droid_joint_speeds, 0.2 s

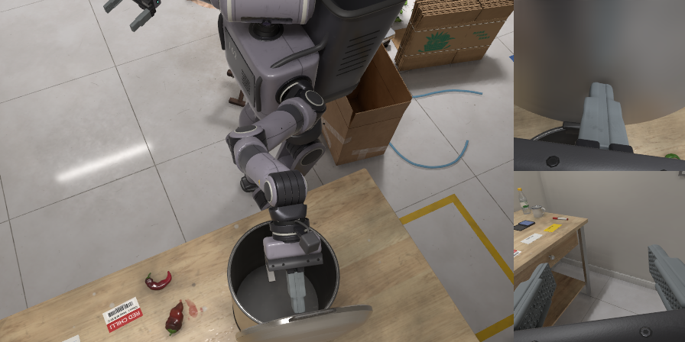R joints 45 61 -4 141 -117 66 27, 426 -224 371, 88 46 -15, 47 -87 13, 94. L joints 118 22 45 54 98 76 -11, 354 759 502, 23 79 -56, 96 -28 1, 0. Torso joints 389. Camera 501 892 1320, -21 -44 -87, -91 42 1

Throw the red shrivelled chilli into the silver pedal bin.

[0.04, -0.01, -0.03, 0.01, -0.01, 0.02, 0.02, 0.00, -0.24, -0.41, 0.18, 0.58, 0.11, 0.18, -0.36, 0.99, 0.000]
